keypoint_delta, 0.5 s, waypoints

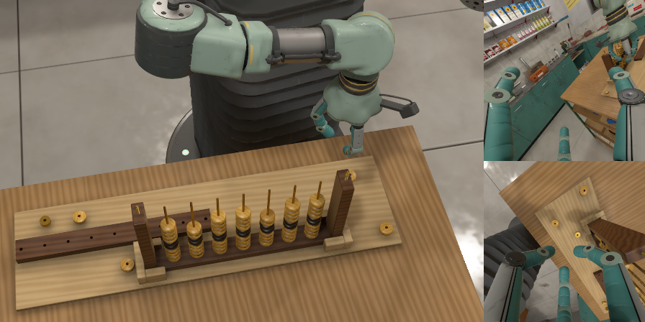R 178 1006 681, 0 100 0, -76 0 -65, 35, tips 0 -25 146, 22 12 146, -22 13 146. L 510 873 779, -49 7 -87, -87 4 49, 142, tips 0 82 147, 71 -41 147, -71 -41 147. Camera 2013, 0 85 53, 100 0 0

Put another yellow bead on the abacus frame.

R533631521498500497505501503t500500500i500500500m500500500 L500500500500500500500500500
